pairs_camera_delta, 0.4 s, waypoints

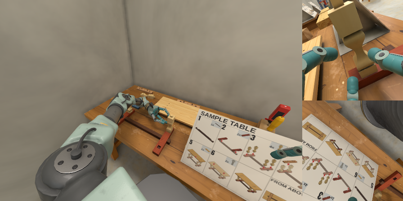R 328 183 186, 0 82 57, -92 -22 32, 142, tips 0 -82 147, 71 41 147, -71 41 147. L 98 133 681, 70 51 -50, -69 29 -66, 49, tips 0 32 146, 28 -16 147, -28 -16 146. Base. Head 45 35. Camera 583, 0 -82 -57

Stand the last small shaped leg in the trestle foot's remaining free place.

R: position x=+0 y=+0 z=+0 index index_x=+0 index_y=+0 index_z=+0 middle middle_x=+0 middle_y=+0 middle_z=+0 | L: position x=+0 y=-118 z=-83 rotation rx=+1.0 ry=+0.5 rz=+1.0 grip=+1 thumb thumb_x=+0 thumb_y=+1 thumb_z=+0 index index_x=+0 index_y=+0 index_z=+1 middle middle_x=+0 middle_y=+0 middle_z=+0 | base forward=+0 left=+0 turn_left=+0.0
